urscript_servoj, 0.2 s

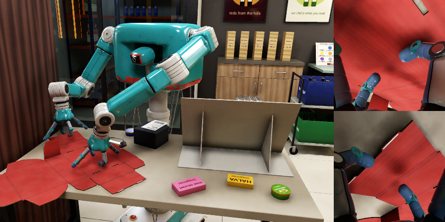R joints 26 20 -24 92 35 -101 -43, 442 -198 26, 2 14 -99, 24 96 14, 49, tips 0 -34 113, 96 0 108, 0 28 111, -97 0 108. L joints 75 22 -101 56 115 -47 -68, 512 67 12, -5 -32 -95, 24 91 -33, 41, tips 0 26 110, 94 0 111, 0 -28 111, -95 0 110. Torso joints 500. Base. Camera 1175 828 535, -79 -52 -31, -55 83 1
servoj([0.4558, 0.3449, -0.4108, 1.6090, 0.6152, -1.7576, -0.7429]) # right
rq_move(155) # right
set_thumb([0.000, -0.034, 0.113]) # right
set_index([0.096, 0.000, 0.108]) # right
set_middle([0.000, 0.028, 0.111]) # right
set_ring([-0.097, 0.000, 0.108]) # right
servoj([1.3056, 0.3847, -1.7629, 0.9797, 2.0129, -0.8207, -1.1845]) # left
rq_move(173) # left
set_thumb([0.000, 0.026, 0.110]) # left
set_index([0.094, 0.000, 0.111]) # left
set_middle([0.000, -0.028, 0.111]) # left
set_ring([-0.095, 0.000, 0.110]) # left
set_torso([0.500])
set_base([0.000, 0.000, 0.0000])

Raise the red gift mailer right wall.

servoj([0.5295, 0.3212, -0.4131, 1.6429, 0.6448, -1.8430, -0.6780]) # right
rq_move(173) # right
set_thumb([0.000, -0.025, 0.110]) # right
set_ring([-0.096, 0.000, 0.108]) # right
servoj([1.2662, 0.3746, -1.7360, 0.9353, 2.0356, -0.8275, -1.2543]) # left
rq_move(160) # left
set_thumb([0.000, 0.033, 0.114]) # left
set_index([0.096, 0.000, 0.108]) # left
set_ring([-0.097, 0.000, 0.108]) # left
